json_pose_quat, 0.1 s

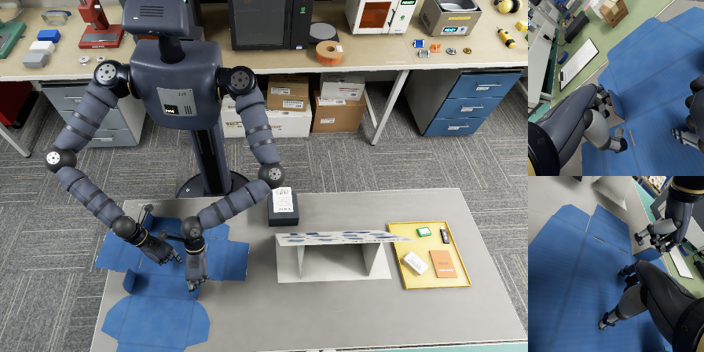R 537 -34 14, 1 0 -100, 34 94 1, 67, tips 15 -9 124, 14 101 125, 6 44 67, -10 40 59, -21 40 54. L 615 97 53, -7 0 -100, -99 -7 7, 30, tips 16 -16 107, 16 -78 107, 6 -44 75, -10 -40 66, -21 -39 59. Base. Camera 934 360 1186, -56 -4 -83, -7 100 0
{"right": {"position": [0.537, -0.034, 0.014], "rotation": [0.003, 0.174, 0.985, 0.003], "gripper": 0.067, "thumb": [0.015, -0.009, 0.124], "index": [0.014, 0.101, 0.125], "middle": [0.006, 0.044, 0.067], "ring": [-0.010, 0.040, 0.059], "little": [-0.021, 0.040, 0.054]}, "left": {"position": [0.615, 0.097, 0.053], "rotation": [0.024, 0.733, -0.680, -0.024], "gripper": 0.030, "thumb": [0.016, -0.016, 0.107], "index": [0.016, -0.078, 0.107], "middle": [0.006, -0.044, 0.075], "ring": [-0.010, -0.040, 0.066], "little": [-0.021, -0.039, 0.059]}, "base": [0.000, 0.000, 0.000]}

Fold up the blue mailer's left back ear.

{"right": {"position": [0.535, -0.037, 0.001], "rotation": [0.000, 0.173, 0.985, 0.000], "gripper": 0.052, "thumb": [0.015, 0.000, 0.126], "index": [0.015, 0.095, 0.127], "middle": [0.006, 0.045, 0.065], "ring": [-0.010, 0.041, 0.058], "little": [-0.021, 0.041, 0.052]}, "left": {"position": [0.617, 0.063, 0.030], "rotation": [0.023, 0.706, -0.708, -0.025], "gripper": 0.029, "thumb": [0.015, -0.016, 0.107]}}
